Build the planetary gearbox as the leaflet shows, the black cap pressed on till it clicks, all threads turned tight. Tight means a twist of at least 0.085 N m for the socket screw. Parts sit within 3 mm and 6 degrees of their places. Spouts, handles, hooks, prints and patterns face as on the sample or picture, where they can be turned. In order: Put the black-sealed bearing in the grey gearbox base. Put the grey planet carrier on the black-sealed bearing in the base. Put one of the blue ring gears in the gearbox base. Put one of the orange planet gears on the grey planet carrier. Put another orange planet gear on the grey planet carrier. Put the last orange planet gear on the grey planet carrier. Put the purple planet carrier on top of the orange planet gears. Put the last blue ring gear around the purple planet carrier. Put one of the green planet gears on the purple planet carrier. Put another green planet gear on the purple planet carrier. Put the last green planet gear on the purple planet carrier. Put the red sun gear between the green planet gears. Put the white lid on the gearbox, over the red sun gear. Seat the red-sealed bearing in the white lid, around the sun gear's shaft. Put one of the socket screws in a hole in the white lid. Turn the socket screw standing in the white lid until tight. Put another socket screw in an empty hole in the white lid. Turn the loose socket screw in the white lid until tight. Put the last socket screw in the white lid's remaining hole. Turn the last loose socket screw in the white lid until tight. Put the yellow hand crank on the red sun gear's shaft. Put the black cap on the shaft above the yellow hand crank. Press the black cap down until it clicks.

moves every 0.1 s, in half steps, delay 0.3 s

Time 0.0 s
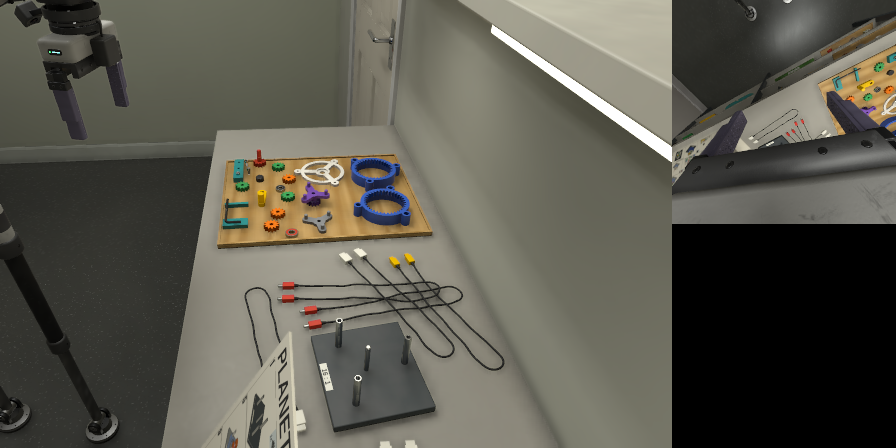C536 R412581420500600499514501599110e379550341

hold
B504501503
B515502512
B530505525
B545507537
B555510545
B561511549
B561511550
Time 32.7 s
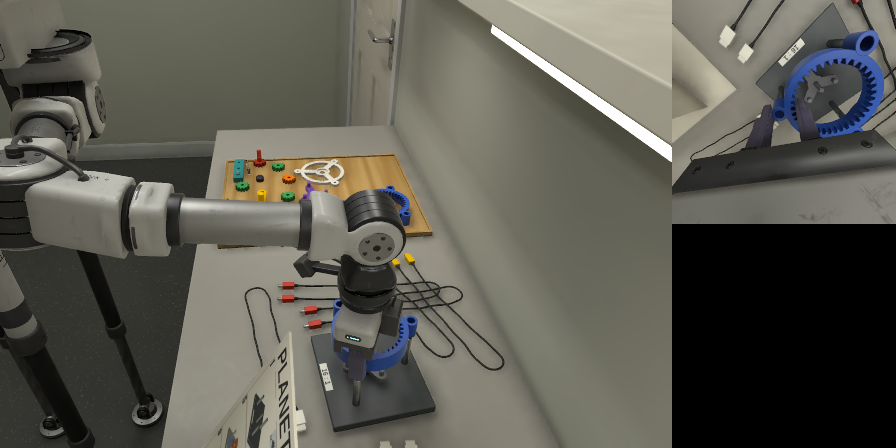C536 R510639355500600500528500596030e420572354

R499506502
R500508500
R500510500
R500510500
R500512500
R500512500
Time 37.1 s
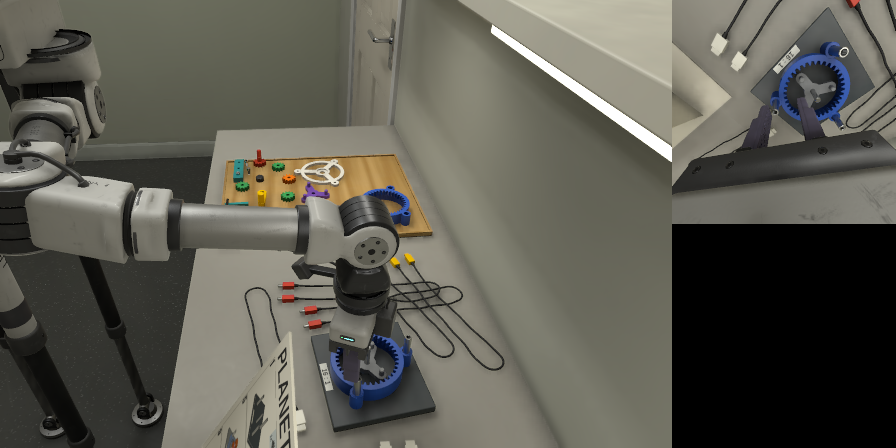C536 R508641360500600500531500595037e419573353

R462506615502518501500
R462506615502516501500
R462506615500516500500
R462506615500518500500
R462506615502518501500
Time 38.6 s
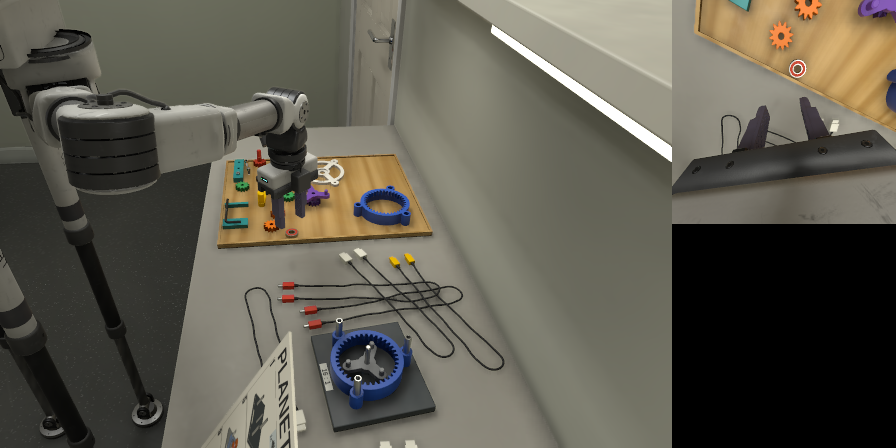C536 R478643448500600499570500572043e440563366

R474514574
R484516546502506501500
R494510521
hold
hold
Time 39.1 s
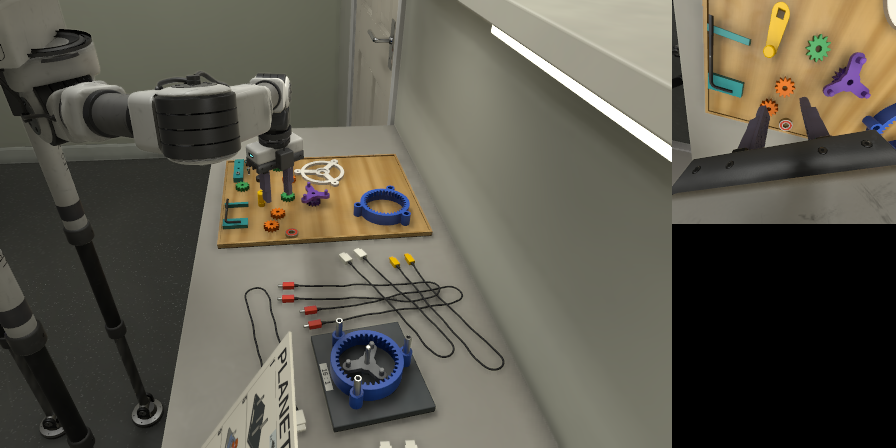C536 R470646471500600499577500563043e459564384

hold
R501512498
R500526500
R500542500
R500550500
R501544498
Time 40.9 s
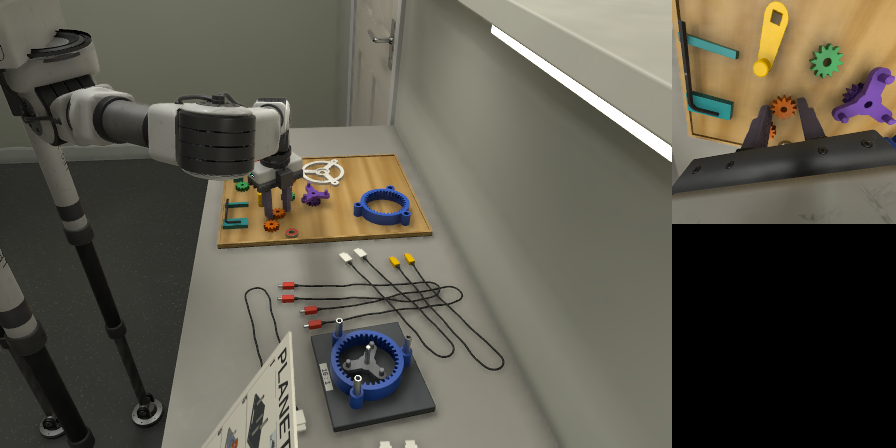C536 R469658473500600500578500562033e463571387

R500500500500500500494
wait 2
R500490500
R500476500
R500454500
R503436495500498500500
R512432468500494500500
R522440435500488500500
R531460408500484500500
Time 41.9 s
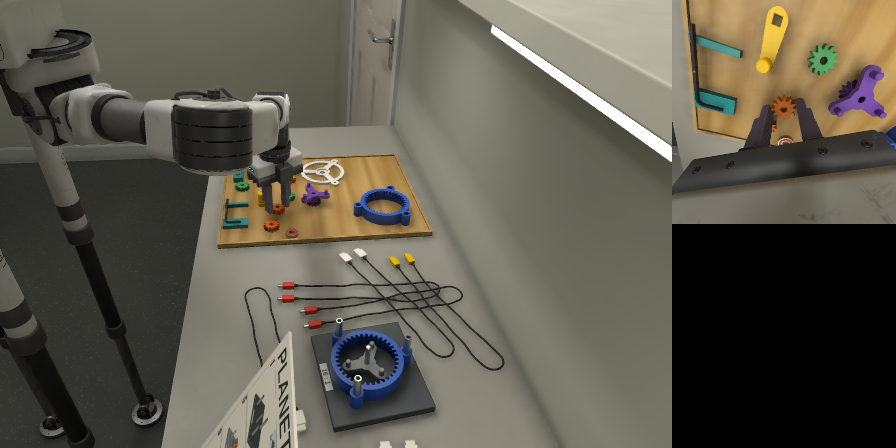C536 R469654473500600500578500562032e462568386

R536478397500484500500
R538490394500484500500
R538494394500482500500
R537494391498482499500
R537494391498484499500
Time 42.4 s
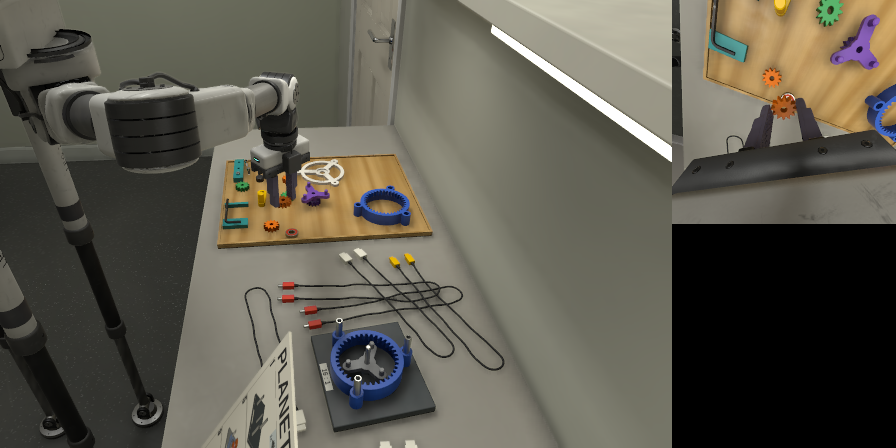C536 R475641456500600501571500570032e448561372

R539494392498484499500
R538494394499482502500
R538494394499482502500
R536494393498482499500
R536494393498482499500
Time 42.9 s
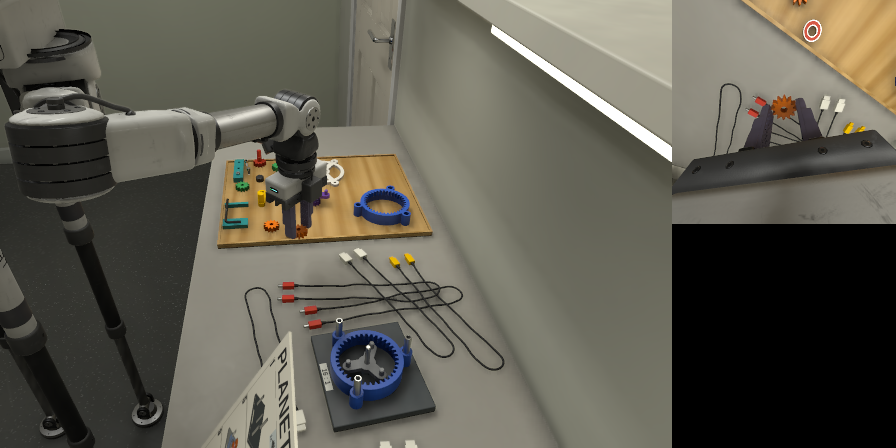C536 R485639429500600501560500580032e429562359

R536492393498484499500
R538494394500484500500
R538494394500482500500
R536496393500482500500
R536500393498484499500
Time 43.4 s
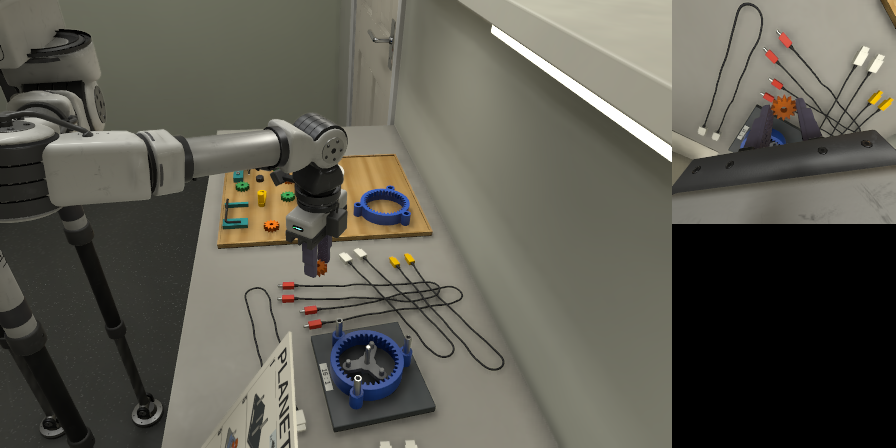C536 R495637401499600500547500588032e419565354

R534516401498484499500
R530534414498486499500
R520548447498490499500
R507550481
R502540501
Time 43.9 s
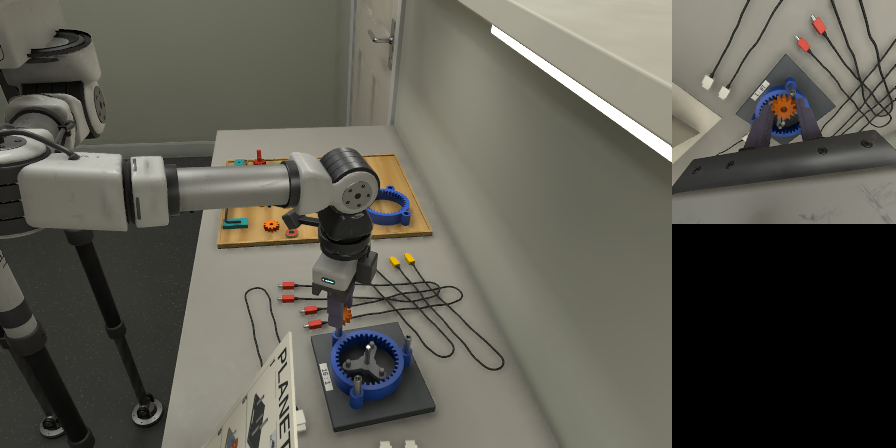C536 R504637374499600501533500594032e417569353

R501524503
R500512500
hold
hold
hold
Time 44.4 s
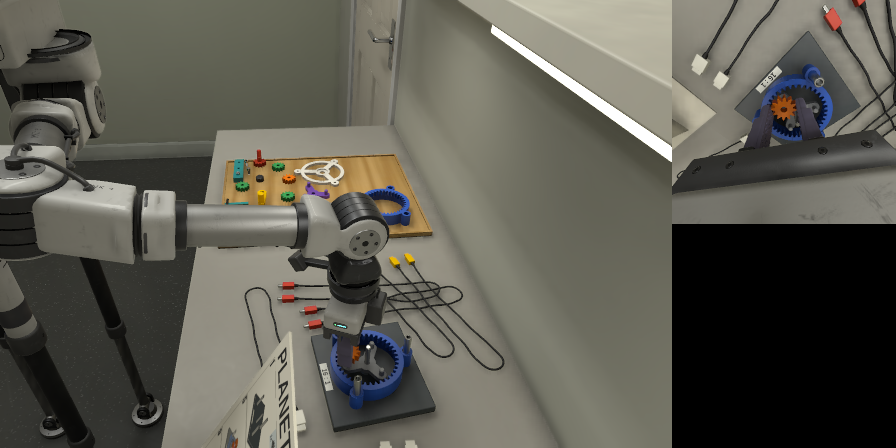C536 R507648368500600500529500596032e419575353

R500502500
R500506500
R500508500
R500510500
R500512500
R500512500
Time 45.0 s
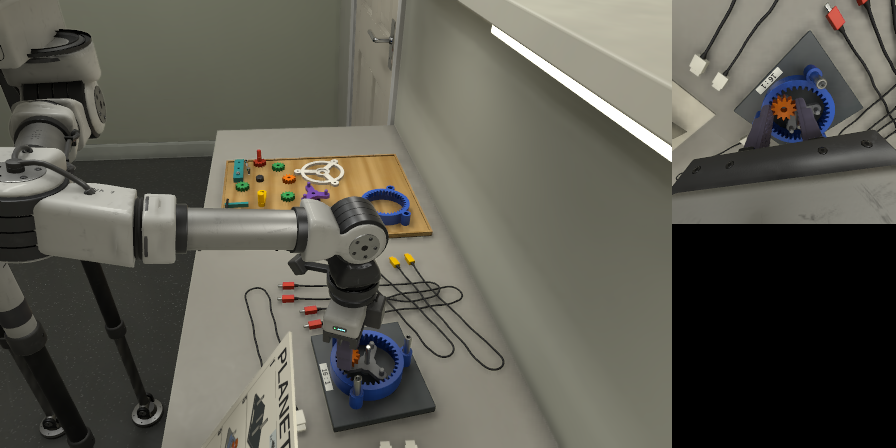C536 R507649367500600500529500596032e419575353

R500510500500500500510
R500504500500500500504
hold
R500500500
hold
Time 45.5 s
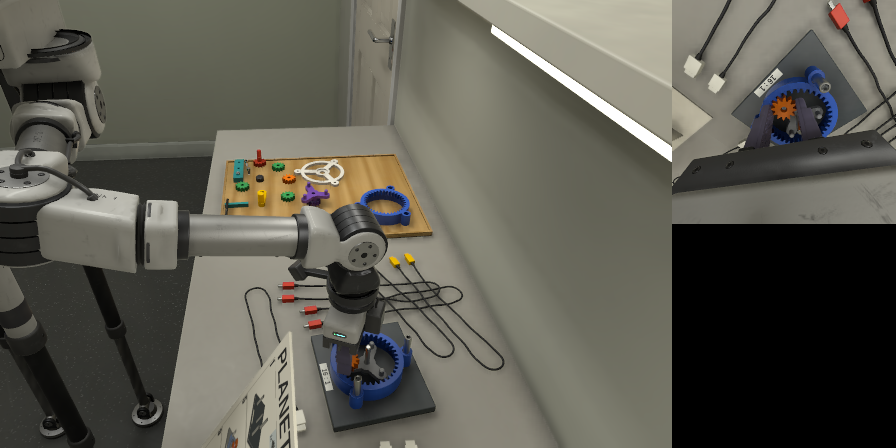C536 R507652367500600500529500596032e419577353

hold
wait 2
R500492500
R500480500
R500462500
R498448508
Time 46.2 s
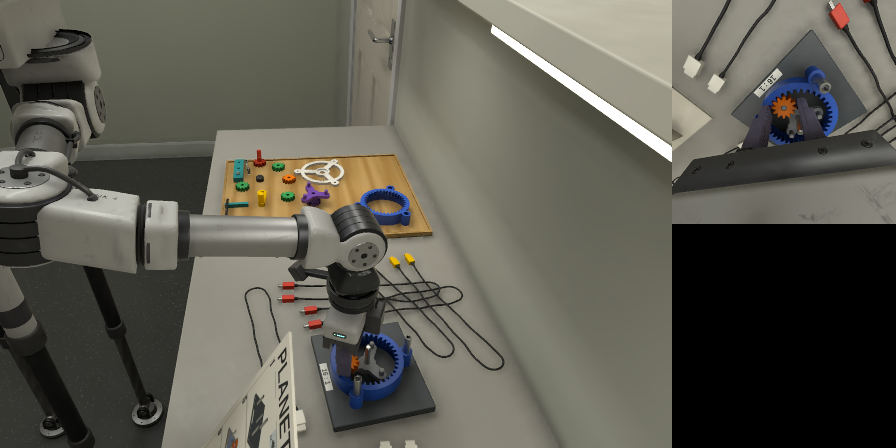C536 R507652367500600500529500596036e419577353

R486448537500498500500
R471460571500496500500
R460480592500494500500
R458496600500492500506
R458506604502492501500
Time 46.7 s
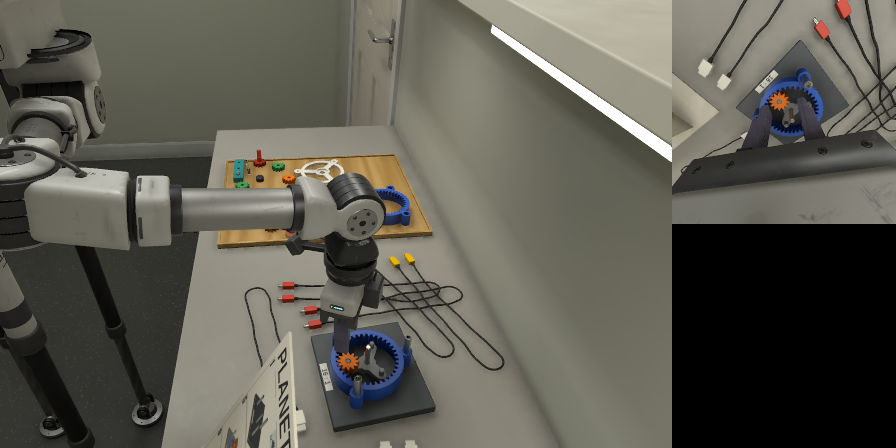C536 R505641372500600500528500596036e418571353

R457506606502492501500e506504501
R456506605502492501500e512502504
R457506604500492500500e521496508
R457508604500494500500e527498509
R457508604502494501500e536498514
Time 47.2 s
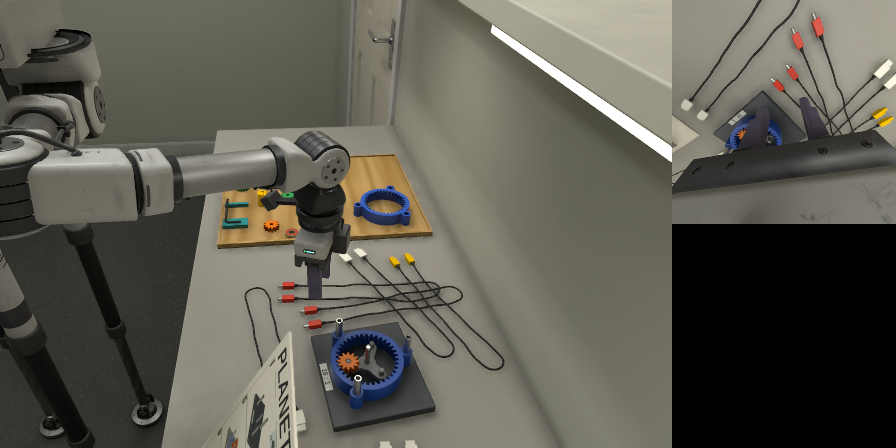C536 R494640398500600500522500598042e416568353

R457508604502492501500e543498517
R457506604500492500500e550500521
R457506604500492500500e558502527
R457508604502494501500
R457508604502494501500
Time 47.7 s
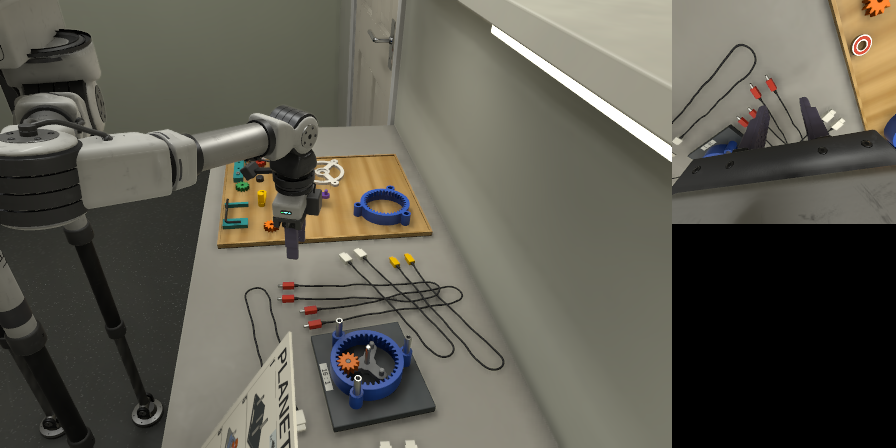C536 R482642425500600500515500599042e424567356

R457512604502492501500
R460522596500492500500
R467532584500494500500
R478534556
R488530528502498501500
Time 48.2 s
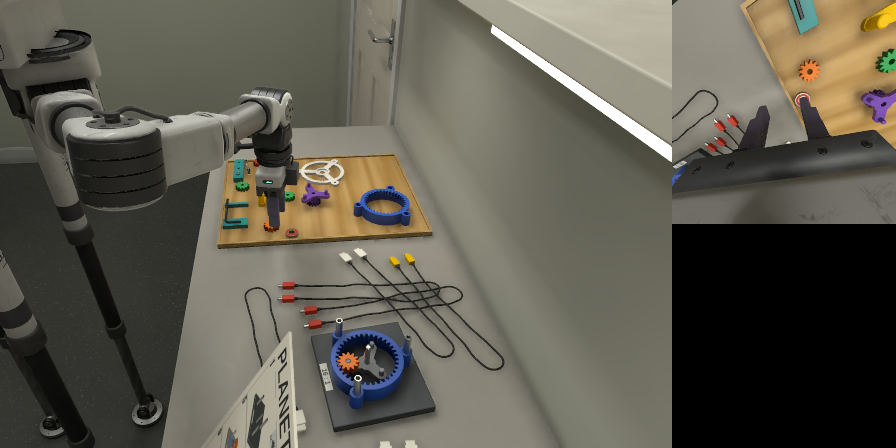C536 R471645451500600500509500600042e441568365

R496518507
hold
hold
R500500500
R500504500
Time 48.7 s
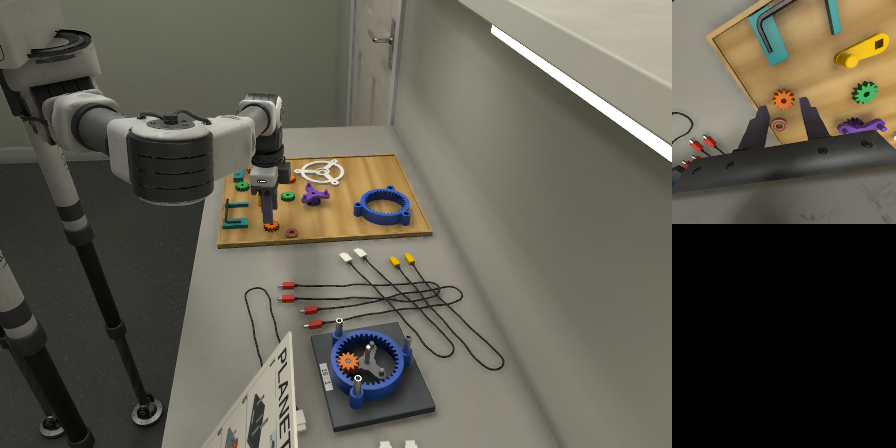C536 R467652461500600500507500600042e453572374

R500518500
R501532498
R500534500
R500526500
R500512500
hold
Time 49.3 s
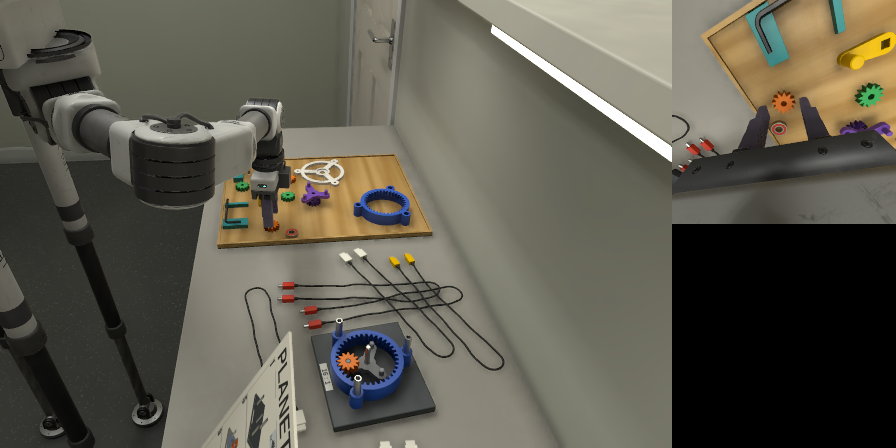C536 R467655461500600500507500600042e453574374

R500500500
R500500500500500500494
hold
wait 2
R500500500500500500494
hold
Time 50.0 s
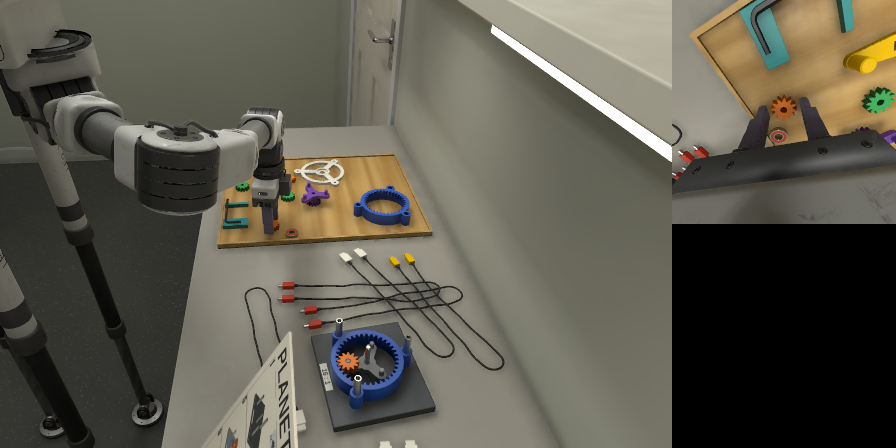C536 R467658461500600500507500600042e454576375

R500500500500500500494
hold
R500500500500500500494
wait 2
R500484500
R502464496
R508438484500502500500
R517422466500504500500
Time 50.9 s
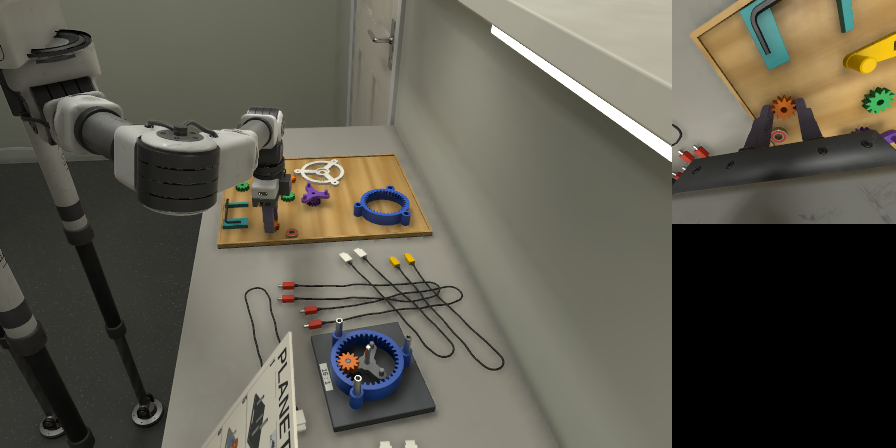C536 R467658461500600500507500600032e454576375

R533430438500506500500e441466457
R546454413500506500500e428482448
R553476399500506500500e428494452
R555488396500506500500e430498456
R555492396500508500500e439502465
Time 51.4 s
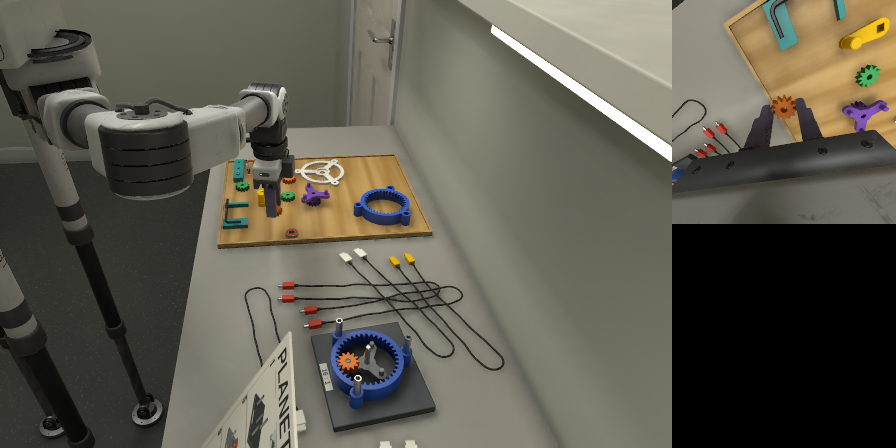C536 R470644454500600500509500600032e446567369

R555494396498508499500e449506472
R555494396498506499500e457504478
R555494396498506499500
R555494396500508500500
R554494397500508500500
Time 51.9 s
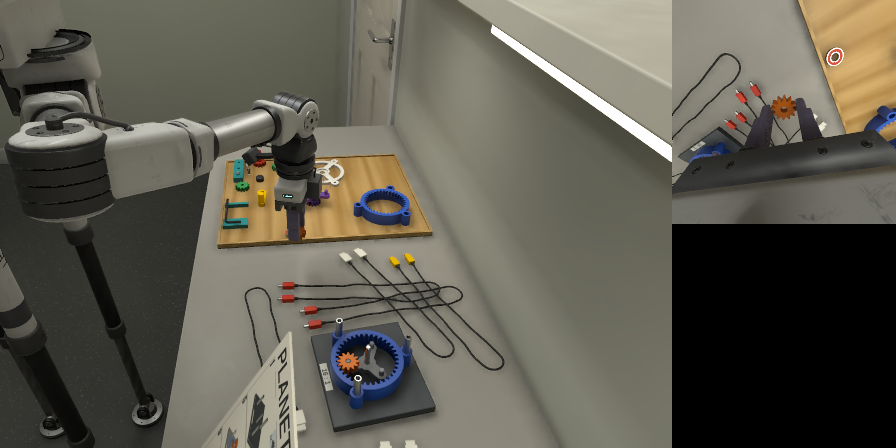C536 R485640428500600501515499599032e429567358

R554494397498506499500
R554492397498506499500
R555492396498506499500
R555494396500506500500
R556496398500506500500
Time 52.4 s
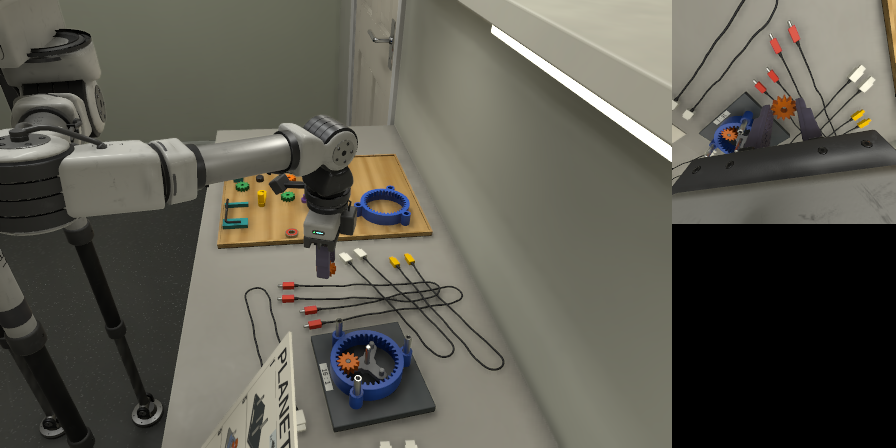C536 R499638402500600501521499598032e422568355

R555500400498508499500
R551516405498506499500
R544534417498506499500
R528548449
R512550481
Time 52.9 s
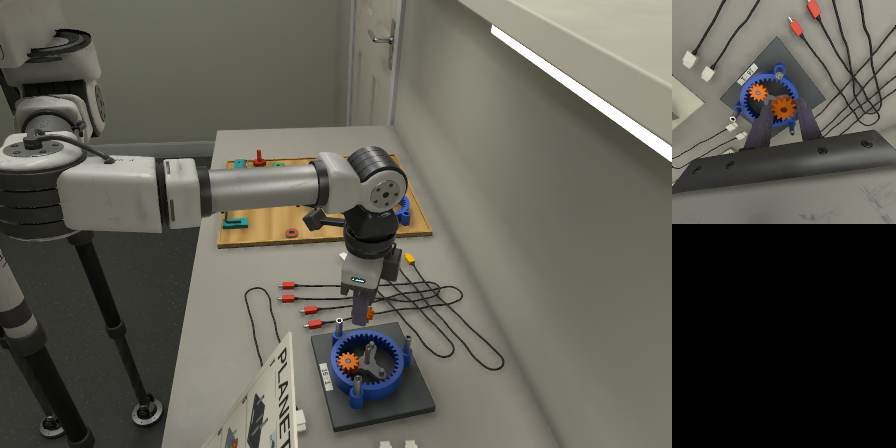C536 R513637375499600501526499596032e425571356

R502540501
R501526503
hold
hold
hold
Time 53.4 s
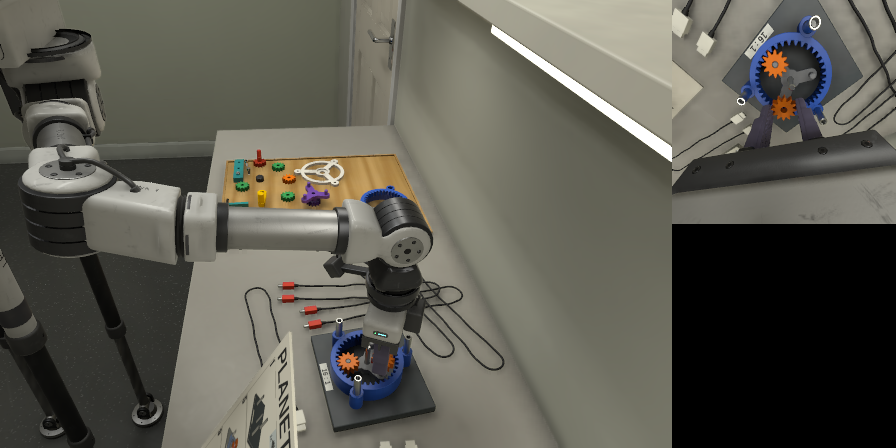C536 R519647364500600500529500596032e430577357

R500502500
R500504500500498500500
R499508502
R499510502500498500500
R500512500
R500512500
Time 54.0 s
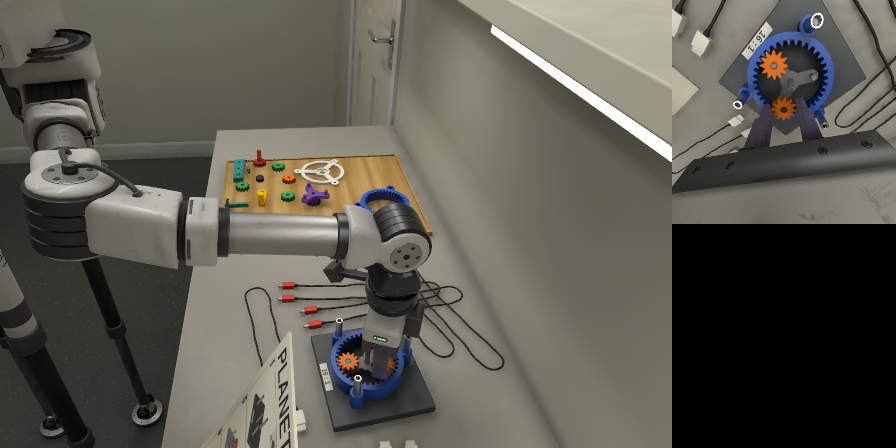C536 R519648364500600500529500596032e430578357

R500512500500500500510
R500506500500500500504
hold
hold
R500500500
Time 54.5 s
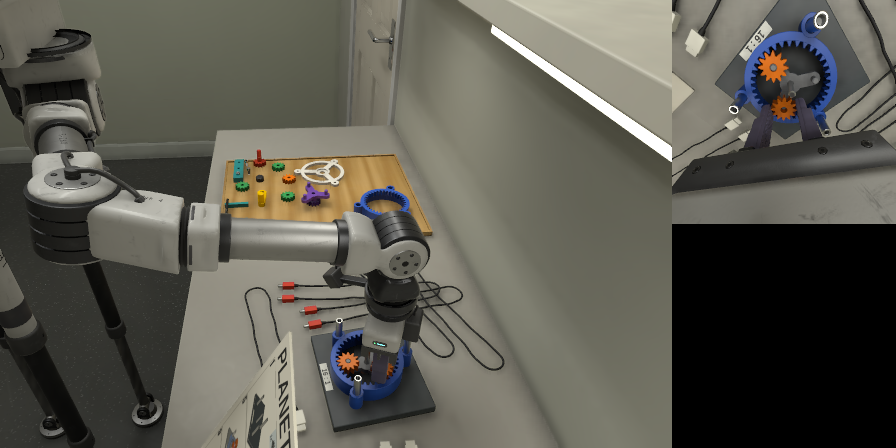C536 R519651364500600500528500596032e430579357

hold
hold
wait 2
R500492500
R500480500
R500462500
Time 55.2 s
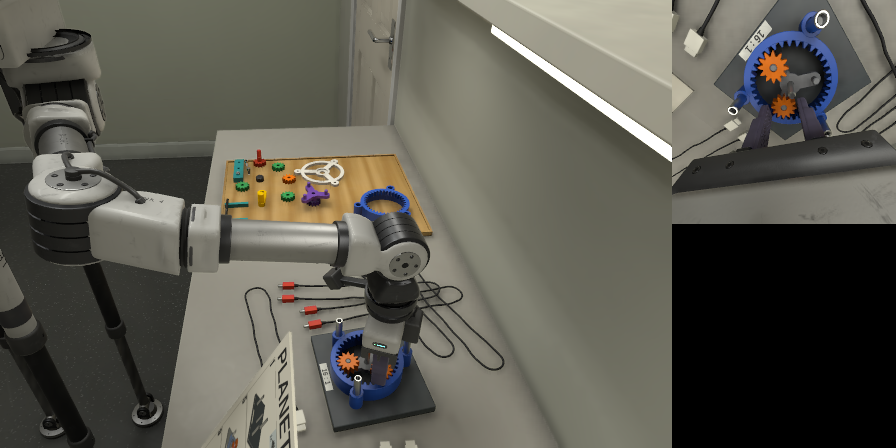C536 R519652364500600500528500596036e430580357

R499448506500502500500
R489448535500512500500
R480458566500526500500
R474478588500534500500
R471492593500538500506
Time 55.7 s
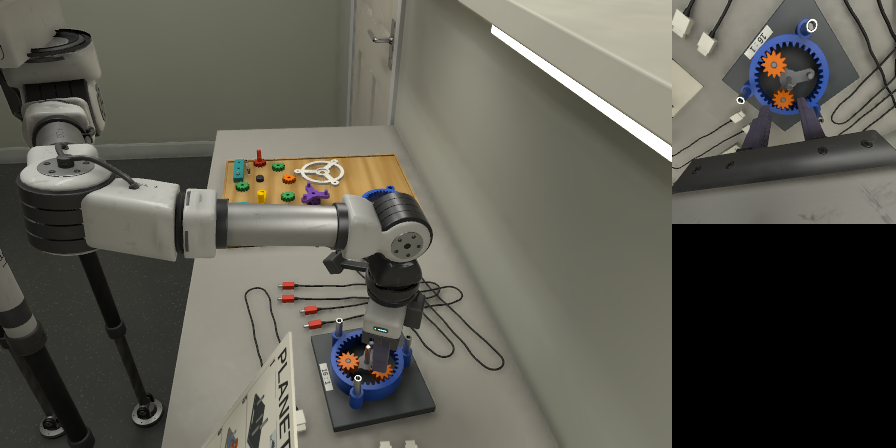C536 R519643365500600500529500596036e430576357

R470502595502538501500
R473504594502540501500
R472504596502540501500
R472504596500540500500
R470504595500540500500
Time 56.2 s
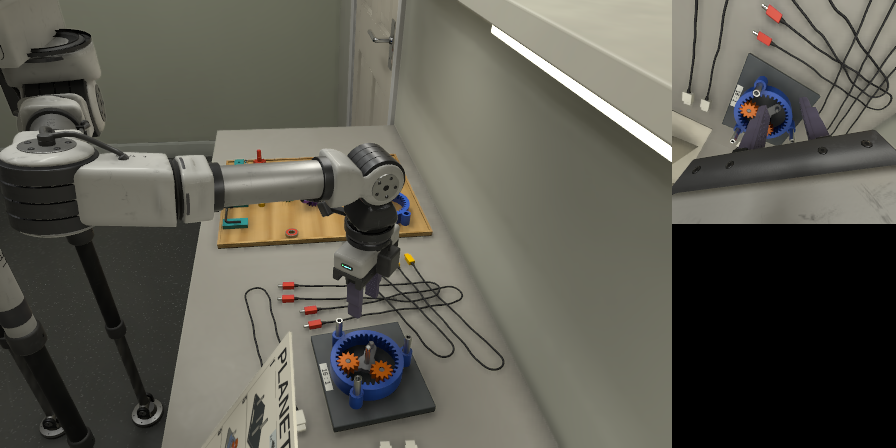C536 R512639387500600500557500582042e427570357

R470504595500538500500
R470504595502538501500
R472504596502540501500
R472504596502540501500
R470504595500540500500
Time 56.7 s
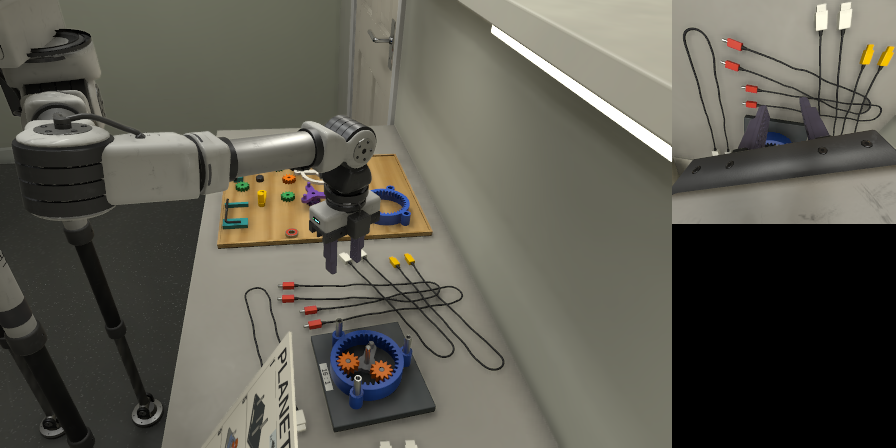C536 R504640412500600500581500558042e431567359

R471504593500540500500
R470504595500540500500
R470504595502540501500
R470504595502538501500
R472504596500538500500
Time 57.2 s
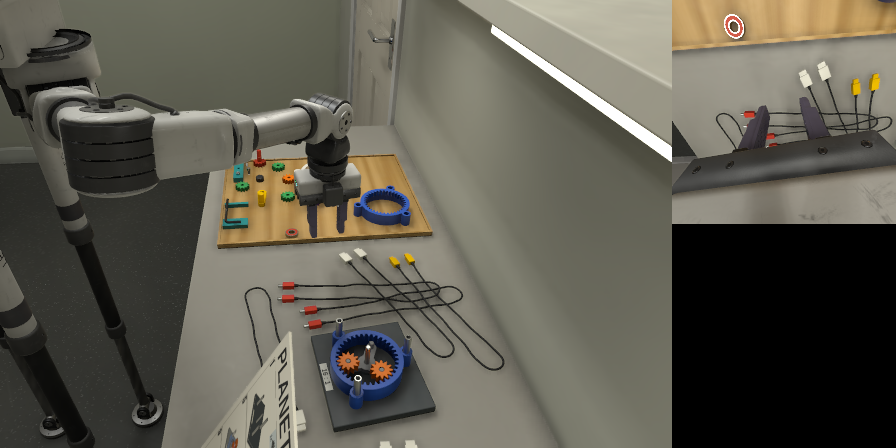C536 R496642436500600500597500526042e440564365

R472504596500540500500
R472502596501540498500
R470504595501540498500
R470504595502540501500
R470504595502540501500
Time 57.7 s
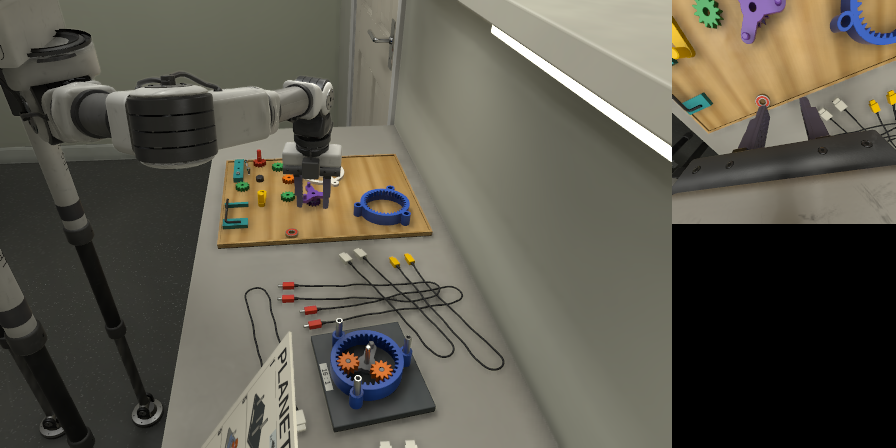C536 R489643460500600500600500491042e454562378

R470504595502540501500
R470504595500538500500
R470504595500538500500e542510586
R470504595500540500500e536508588
R471510593502540501500e531510585
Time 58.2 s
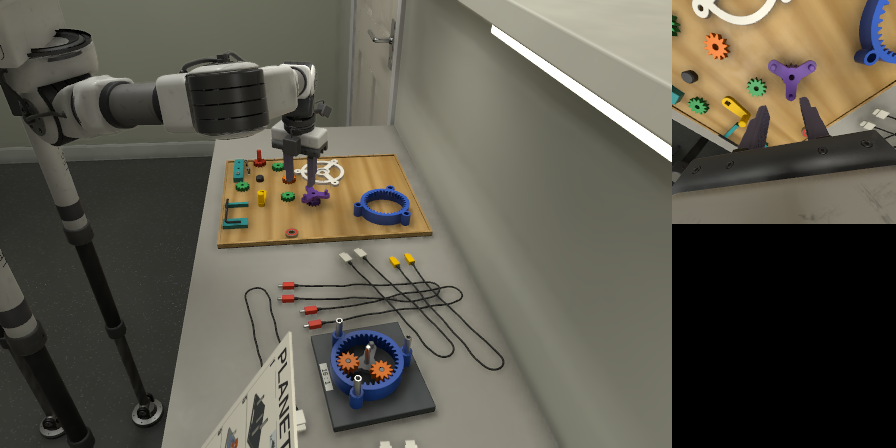C536 R481644485500600500590500457042e467561396

R473514585500536500500
R479520563500524500500
R488522537500512500500
R497516514
hold
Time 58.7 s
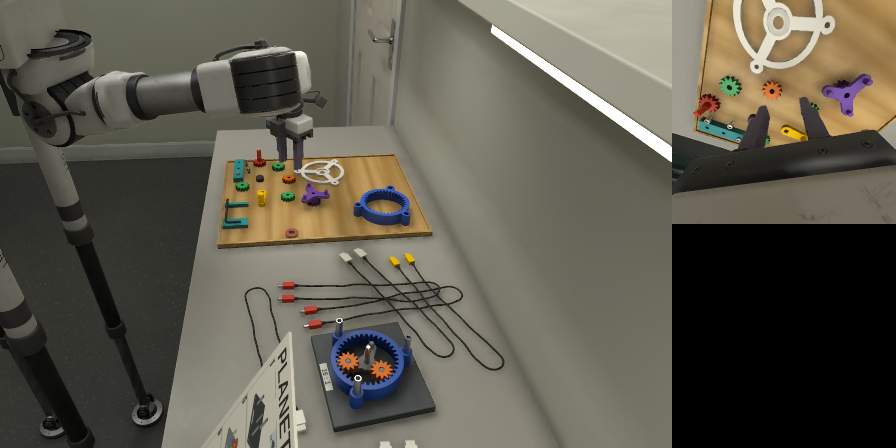C536 R473646508500600499572500430042e476563418

R500500500
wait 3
R500510500
R500520500
R498534499
R498542499501500498500
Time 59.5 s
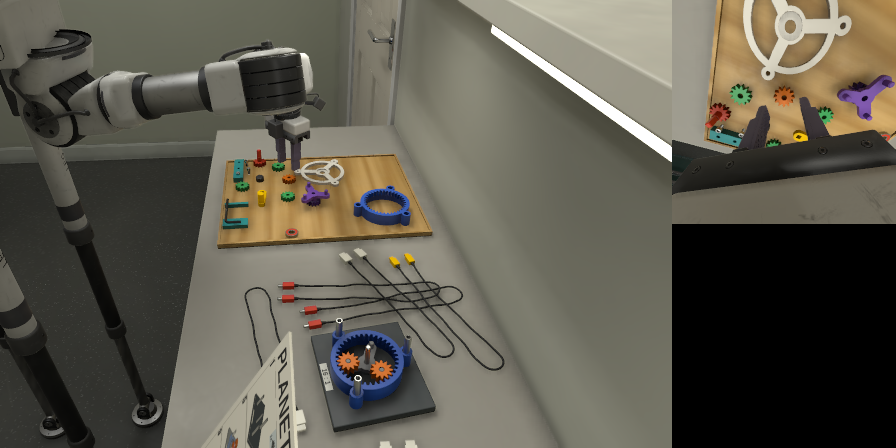C536 R472649511500600500570500428042e477565424

R500538500
R500526500
R500512500
R500504500
hold
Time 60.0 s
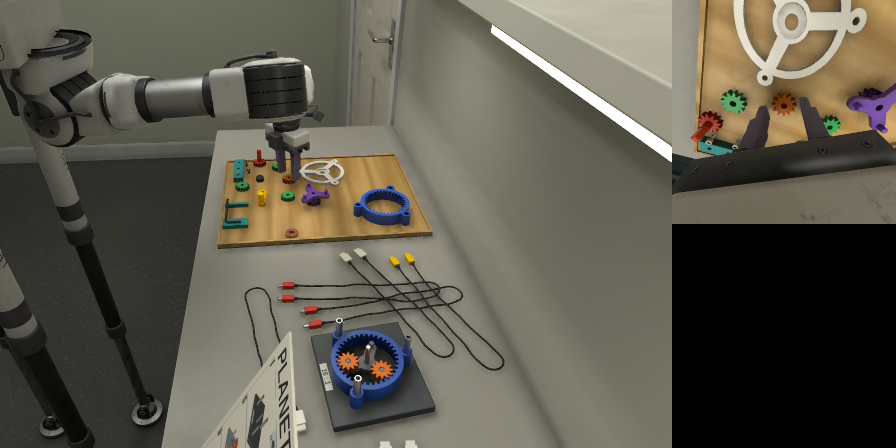C536 R472657510500600500570500428042e478569425

R500500500500500500494
hold
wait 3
R500500500500500500494
hold
R500500500500500500494
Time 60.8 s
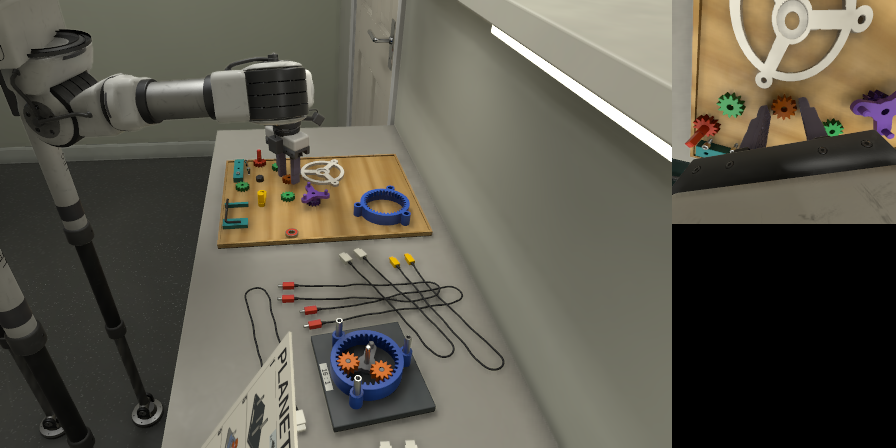C536 R472658510501600500570500428036e478570425

hold
R500500500500500500494
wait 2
R500490500
R500480500
R500460500
R502444496500502500500
R508434475500514500500
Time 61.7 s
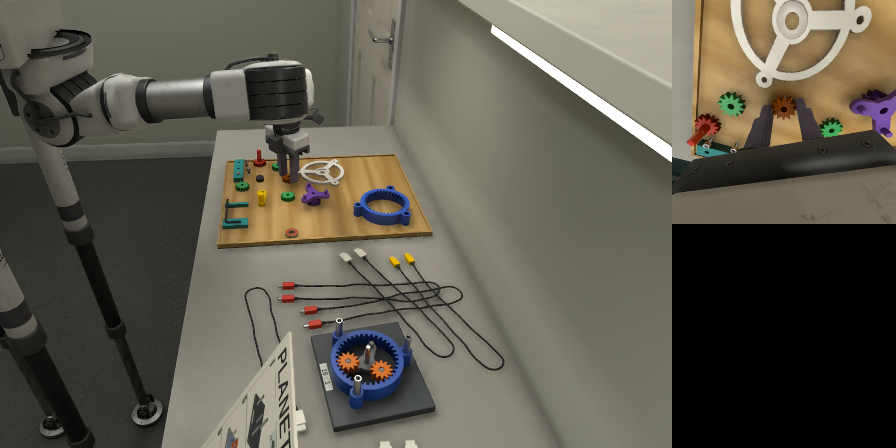C536 R472657511501600500570500428032e478570425

R516438450500526500500
R524456427499536502500
R527476415499540502500
R529488412500540500500
R529494412500538500500
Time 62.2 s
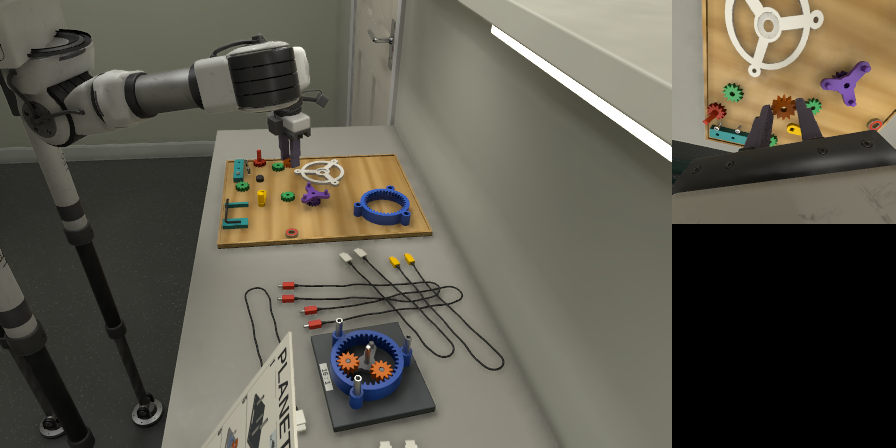C536 R474643504501600500561500420032e475562418

R530496410500540500500
R530496410500540500500
R528496409500540500500
R527496411499540502500
R527496411499540502500
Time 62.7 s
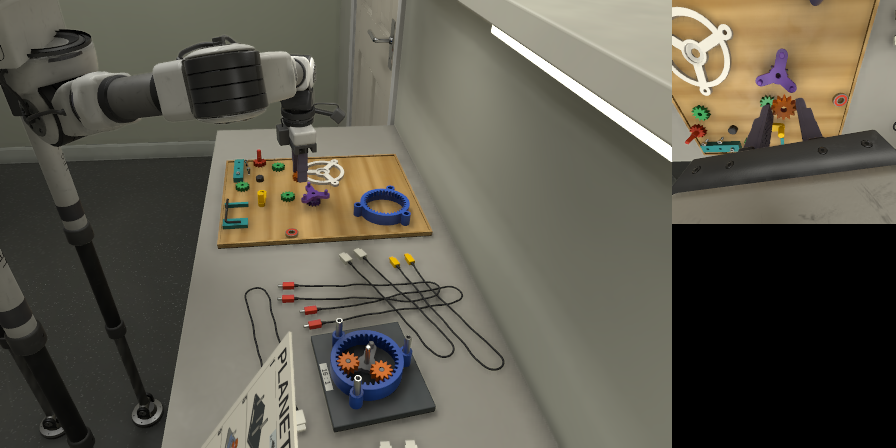C536 R482640481501600500528500404032e466557397

R530496410498540499500
R530496410498538499500
R530496410500540500500e454500454
R530496410500540500500e453520447
R528496409500540500500e455534448
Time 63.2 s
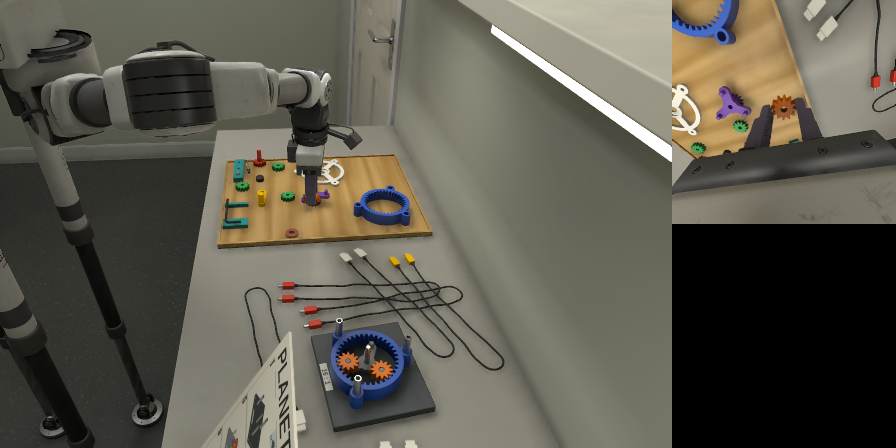C536 R489639458500600500493500400032e454554381

R527496411500540500500e455524455
R529496412498540499500e457506465
R529496412498538499500
R528496409499538502500
R528494409500540500500
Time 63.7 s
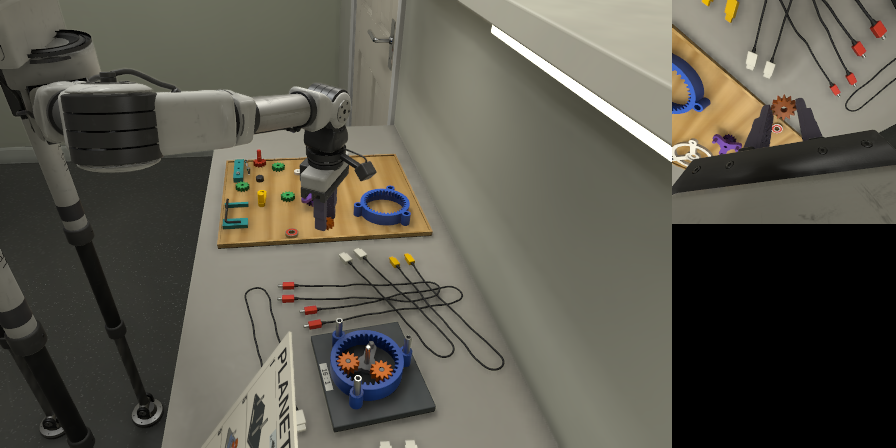C536 R497638435500600500458500409032e441558368

R528496409500540500500
R528496409498540499500
R530496410498540499500
R529496412500540500500
R527496411500540500500
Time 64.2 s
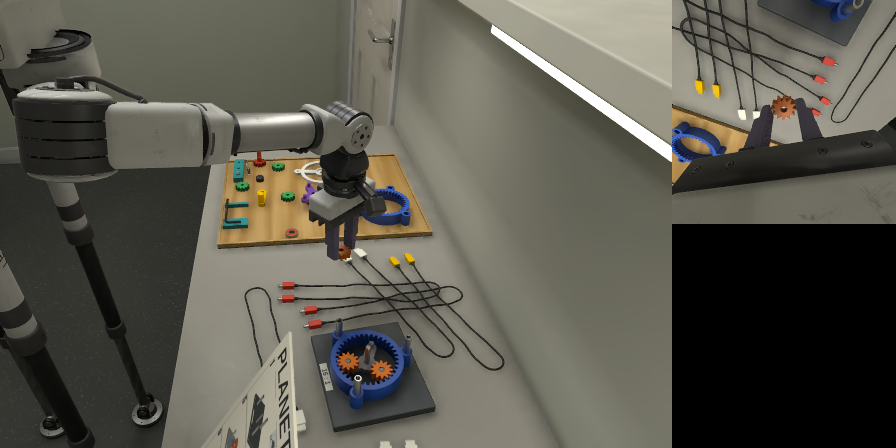C536 R505637412500600500429500429032e432558362

R527498411500540500500
R529502412498538499500
R527518415500536500500
R524536427500532500500
R514550455500520500500
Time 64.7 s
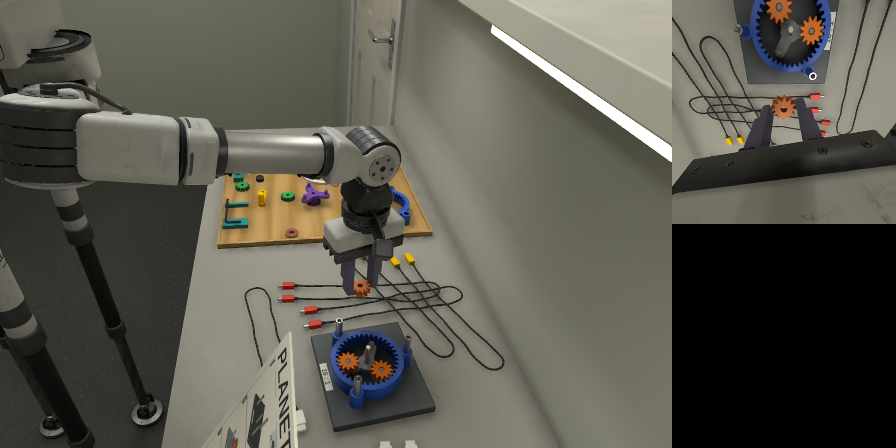C536 R512636389500600500409500459032e428559360

R506550483
R501540498
R500524500
hold
hold
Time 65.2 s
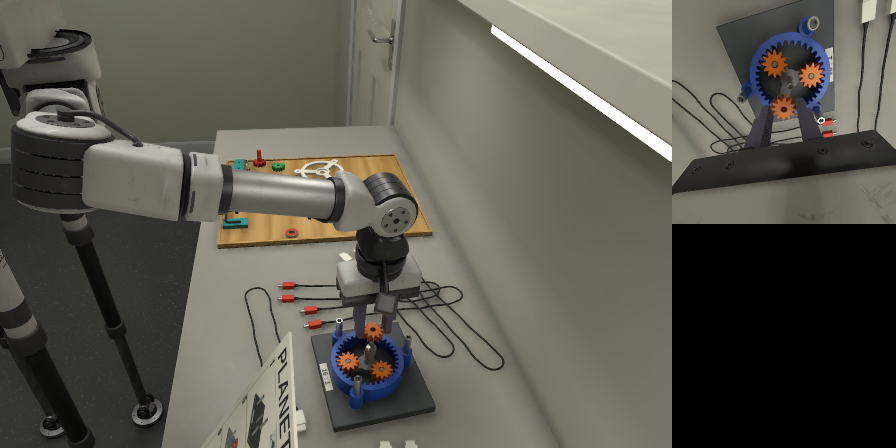C536 R516646376499600500403500476032e430565359

R499500502
hold
hold
R501504498
R501508498498502499500
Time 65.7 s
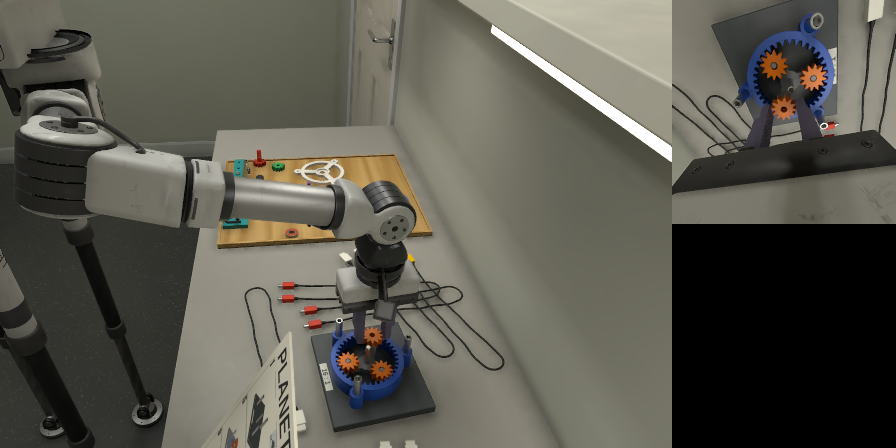C536 R516648376500600500403500476032e430566359

R502510501
R501510503
R500512500
R500512500500500500510
R500506500500500500504
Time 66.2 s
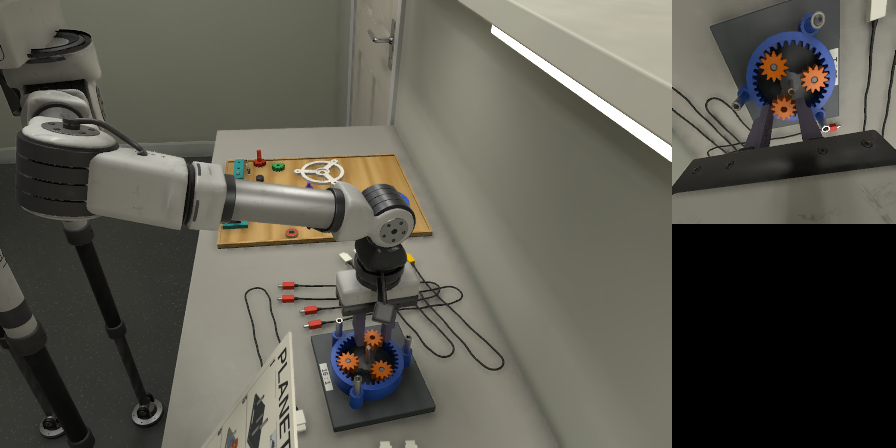C536 R516650376500600499403500477032e431567359

R500502500
hold
hold
hold
hold
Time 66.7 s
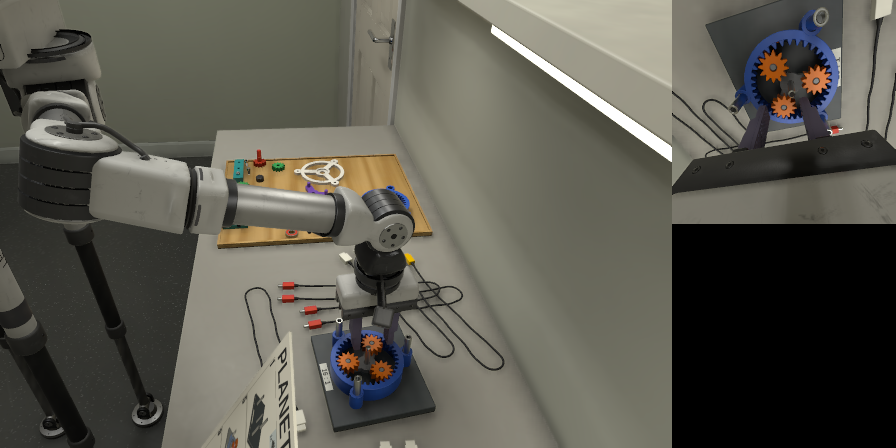C536 R516652376500600499403500477038e431568359

hold
R500492500
R500480500
R500462500
R498448508
R491448540500498500500
R482460576500496500500
R475480602502496501500e504478509
